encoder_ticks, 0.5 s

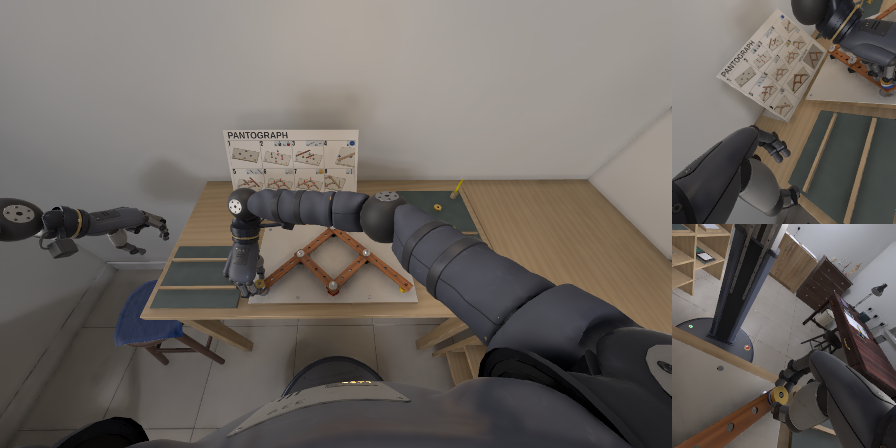R joints 68 -11 -91 57 107 -85 -97, 387 158 71, 0 0 -100, -95 31 0, 19, tips 15 29 124, 24 63 125, 6 63 125, -10 40 65, -21 39 58. L joints 97 81 -114 95 115 -42 -43, 502 414 151, 0 -1 -100, -74 68 0, 41, tips 15 -19 124, 24 -75 125, 6 -75 125, -10 -40 65, -21 -39 59. Torso joints 737. Base. Head -9 53. Camera 124 -10 640, 60 -9 -80, -15 -99 0
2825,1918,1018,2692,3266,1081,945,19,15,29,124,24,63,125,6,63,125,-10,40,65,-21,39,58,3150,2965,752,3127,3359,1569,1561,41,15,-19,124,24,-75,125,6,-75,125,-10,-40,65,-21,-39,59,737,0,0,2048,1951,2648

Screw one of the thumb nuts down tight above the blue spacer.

2814,2120,986,3037,3033,1473,1684,2,19,56,114,22,49,121,5,49,119,-10,40,59,-21,39,54,3149,2964,751,3127,3360,1570,1561,41,15,-19,124,24,-75,125,6,-75,125,-10,-40,65,-21,-39,59,738,0,0,2048,1951,2648
